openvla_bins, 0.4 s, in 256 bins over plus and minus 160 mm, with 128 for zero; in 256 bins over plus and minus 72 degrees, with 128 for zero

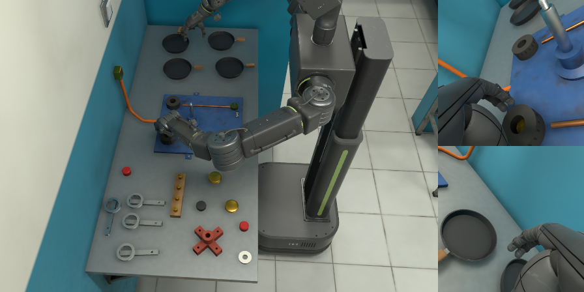R -107 -475 1791, 0 59 80, -98 16 -12, 68, tips 13 -1 105, 20 80 105, 5 80 105, -8 34 55, -18 33 50. L -189 -46 1562, 0 59 81, 45 72 -53, 69, tips 13 1 105, 20 -80 105, 5 -80 106, -9 -34 55, -18 -33 49. Base. Camera 1279, 0 -59 -81

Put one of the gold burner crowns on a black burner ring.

128 128 128 128 128 128 214 128 128 128 128 128 128 128 128 128 128 128 128 128 128 128 182 168 96 128 128 128 219 128 128 128 128 128 128 128 128 128 128 128 128 128 128 128 128 128 128
